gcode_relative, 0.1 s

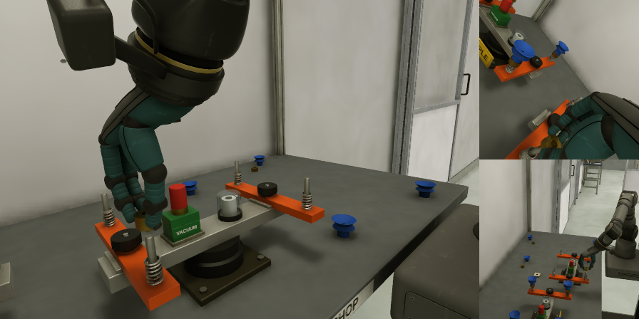R 289 433 150, 0 0 -100, 98 18 0, 15, tips 13 24 105, 18 51 105, 3 52 105. Base. Camera 58 506 247, 76 -61 -23, -63 -77 -6

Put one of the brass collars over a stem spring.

G91 G1 X-1.9 Y1.1 Z-3.5 A0.0 B0.0 C0.0 S0.0
M100 (thumb) 0.0 1.8 -0.3
